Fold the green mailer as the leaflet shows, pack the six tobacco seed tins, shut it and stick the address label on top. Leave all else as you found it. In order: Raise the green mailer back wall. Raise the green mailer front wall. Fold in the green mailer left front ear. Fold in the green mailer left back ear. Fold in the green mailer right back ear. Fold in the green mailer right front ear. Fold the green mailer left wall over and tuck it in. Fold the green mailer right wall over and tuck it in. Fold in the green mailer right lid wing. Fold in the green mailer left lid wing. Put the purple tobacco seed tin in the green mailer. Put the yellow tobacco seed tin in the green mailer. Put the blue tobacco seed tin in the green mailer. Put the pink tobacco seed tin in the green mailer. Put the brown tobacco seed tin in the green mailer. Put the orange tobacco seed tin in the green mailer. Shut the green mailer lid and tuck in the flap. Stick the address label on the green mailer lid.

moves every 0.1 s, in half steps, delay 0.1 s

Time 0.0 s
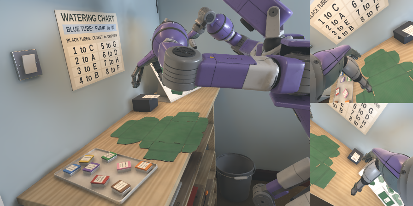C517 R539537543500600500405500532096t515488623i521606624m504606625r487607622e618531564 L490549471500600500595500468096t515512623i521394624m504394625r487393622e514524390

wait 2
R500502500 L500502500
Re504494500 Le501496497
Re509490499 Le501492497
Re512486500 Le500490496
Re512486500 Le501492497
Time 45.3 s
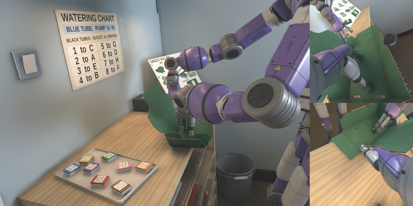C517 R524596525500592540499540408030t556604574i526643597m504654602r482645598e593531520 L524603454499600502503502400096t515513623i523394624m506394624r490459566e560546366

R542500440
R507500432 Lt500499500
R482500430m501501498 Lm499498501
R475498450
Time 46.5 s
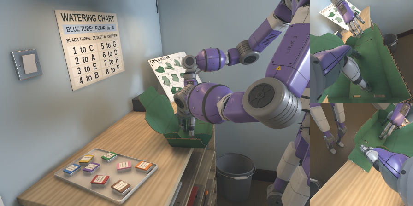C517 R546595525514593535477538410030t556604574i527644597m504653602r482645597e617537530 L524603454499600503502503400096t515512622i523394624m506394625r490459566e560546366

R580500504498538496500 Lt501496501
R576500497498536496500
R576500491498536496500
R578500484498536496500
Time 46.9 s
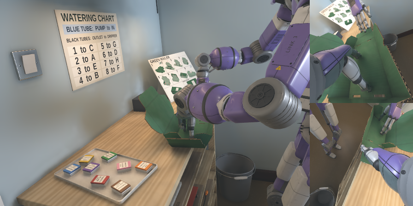C517 R564595525524592529454538420030t556604574i527644597m504653602r482645597e635538534 L524603454499600503502503400096t515512622i523394624m506394625r490459566e560546366

R582500478498534496500
R582500469498532496500
R575500452499528498500
R565502431499526498500
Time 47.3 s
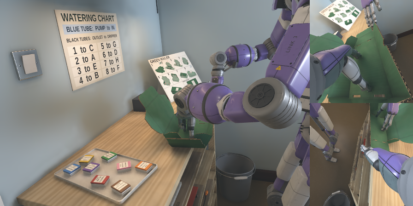C517 R581595519532592522436538433030t556604574i527644597m504653602r482645597e653534535 L524603454499600503502503400096t515511622i523394624m506394626r490459566e560546366

R536502414497526497500e535520470
R511500416497524497500
R498500447499514498500
Lm499498500
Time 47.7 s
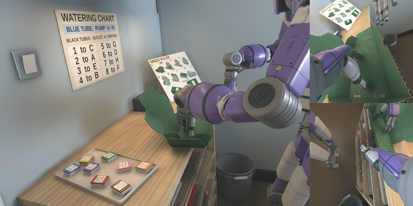C517 R588595501536592515426538445030t556604574i527644597m505653602r482645597e658539529 L524603454499600503502503400096t515511623i523394624m506393626r490459566e560546366

R498500501
hold
hold
R454502514
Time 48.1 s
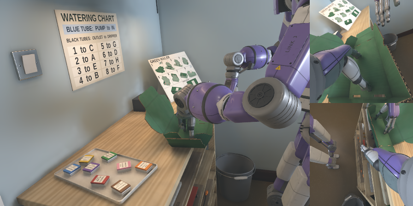C517 R588595501537592515425538446030t556604574i527644597m505653602r482645597e658539529 L524603454499600503502503400096t515511623i523394624m506393625r490459566e560546366

R411502525
R392500522
R402500509
R430498481
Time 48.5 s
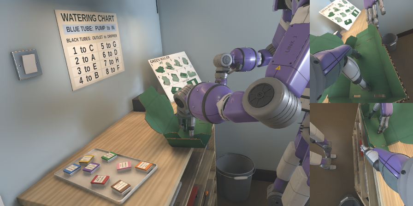C517 R572595504537592515426539445029t556604574i527644597m505653603r483645598e640544527 L523603454499600503502503400096t516511623i523394624m506393625r490459566e560546366

R453498452m499501499
R475500433i500502498
R488500434i502502497
R501500487i502502498
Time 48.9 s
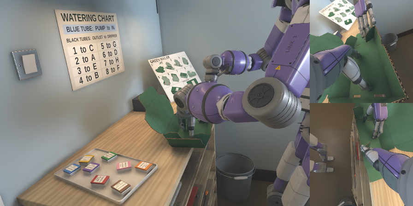C517 R563595494537592515426539446029t556604574i525643598m504653602r482645598e632548521 L524603454499600503503503400096t516511623i523394624m506393625r490459566e560546366

R508502551498502501500 Lm499499501
R513502590498504501500
R518502592494508502500
R511498569488516503500i500499501
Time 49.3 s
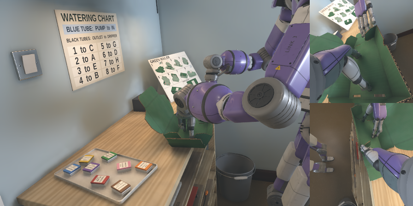C517 R565595504536592513424538447030t556604574i527645596m504653602r482645597e637544527 L524603454499600503502503400096t516511623i523394624m506393625r490459566e560546366

R499498541483526505500e528498504
R484502513476528505500 Lm500499501
R471506497471526503500
R462504492469524504500
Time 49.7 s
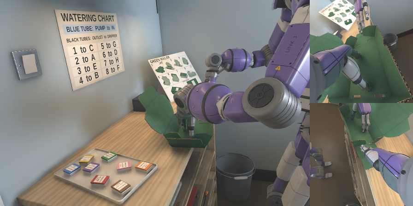C517 R564595511534594493415528456030t556604574i527644597m504653602r482645597e640545526 L524603454499600503503503400096t515511623i523394624m506393625r490459566e560546366

R461506490469524504500
R465506488469524504500
R465506488467524505500
R464506491469524504500
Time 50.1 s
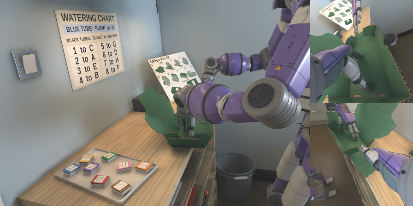C517 R556596507528590466407516467030t556604574i527644597m504653602r482645597e636548522 L523603454499600503503503400096t516511623i523394624m506393625r490459566e560546366

R463508489469524504500
R465508488469524504500 Lt500497500
R466506490469524504500 Lm499500501
R465506488469524504500
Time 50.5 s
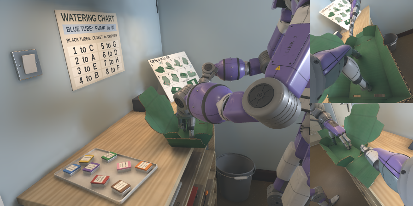C517 R548597504517580442402507481030t556604574i527644597m504653602r482645597e632551517 L523603454499600503503503400096t516511622i523394624m506393625r490459566e560546366

R463508489469524504500 L502516499
R463508489469524504500
R465508488469524504500
R465508488469524504500
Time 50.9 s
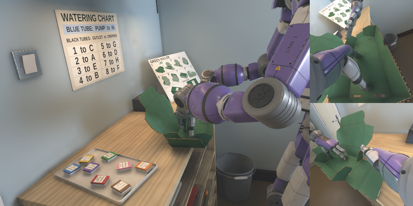C517 R539597500501562422400501499030t556604574i527644597m504653602r482645597e628554511 L524603454499600503503503400096t516510622i523394624m506393625r490459566e560546366

R468508489471522503500
R480504493482514503500
R493502499 Lm500500502
R498502501
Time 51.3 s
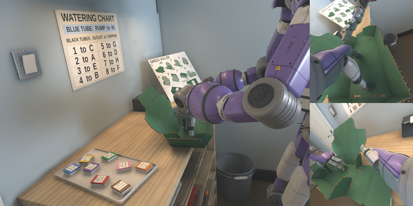C517 R534598498491550414400500510030t556604574i527644597m504653602r482645597e626555507 L524603454499600503503503400096t516510622i523394624m506393625r490459566e560546366

Lt499497501
hold
hold
R498502501 Lm499499500
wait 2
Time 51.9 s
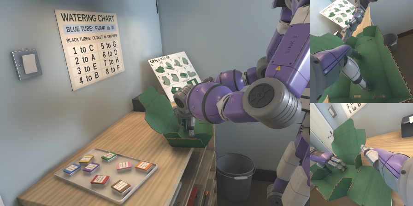C517 R534598498491551414400500510030t556604574i527644597m504653602r482645597e625555507 L524603454499600503503503400096t515510623i523394624m506394625r490459566e560546366

hold
Rt503499501i499499501
R499502503t522482508i498496503m500498502r500499500
Rt529450524i496493506m500495503r502496503
Rt511417537i495490507m500484506r503493505 Lm500499500
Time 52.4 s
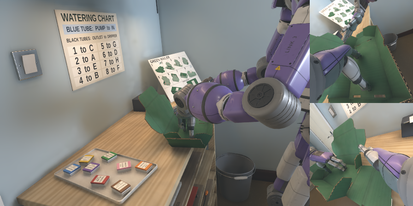C517 R534598498491551414400500510054t581574590i524638601m504649605r483642599e625555507 L524603454499600503503503400096t515510623i523394624m506394625r490459566e560546366

Rt470399533i496490506m500484503r504489506
Rt437407511i498493504m500485501r503493503
Rt443443497
Rt467470489r501497500 Lm499498501
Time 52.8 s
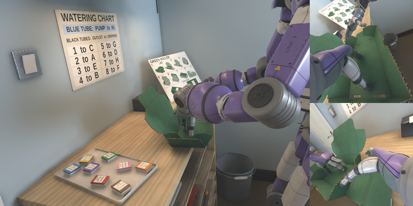C517 R534598498491551414400500510096t528475614i521630607m504631608r487633604e625555507 L524603454499600502503502400096t515510623i523394624m506394625r490459566e560546366

Rt487489492
Rt499495495
R492502480504498498500t497499497
R481508443510494498500 Lm500498501
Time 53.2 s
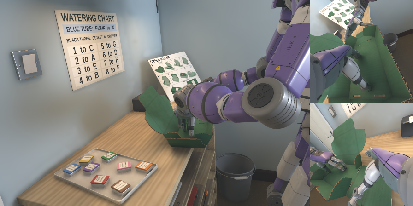C517 R534598497492552415400500509096t517464606i521629607m504630608r487630604e625555507 L524603454499600502503502400096t515510623i523394624m506394625r490459566e560546366

R486508434513492499500
R507504458
R526500483 Lm500498501
R532500489
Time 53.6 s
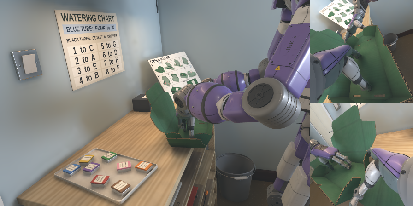C517 R535599488495557418400500506096t515464606i520631606m504630608r487630604e629557503 L523603454499600502503503400096t516510623i523394624m507394625r490459566e560546366

R525502488500506500500i501499502
R512502487499518498500i501498502 Lm499498501
R503502486499528498500i501497503
R498502486500530500500i500496503
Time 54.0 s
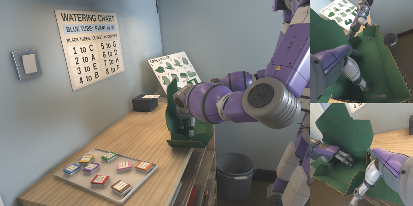C517 R538599485486557419402500518096t515464606i522632605m504630608r487630604e637559499 L524603454499600503503503400096t515510623i523394624m506394625r490459566e560546366

R497502488498524501500i499496503
R498502494498512501500i499496503
Rt502500501
R497502497500502500500t503500501 Lt500498500
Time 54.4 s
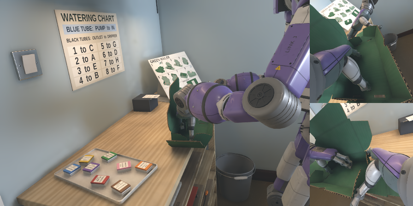C517 R537599484477556421404500527096t513463606i522630607m504630608r487630604e641560495 L524603454499600503503503400096t515510623i523394624m506394625r490459566e560546366

Rt504500501i499497502
hold
Rt503505505i499498501m500495505r500495505 Lm499497501
R492502497t502511509i500499501m500489509r500490509 Lt501498501
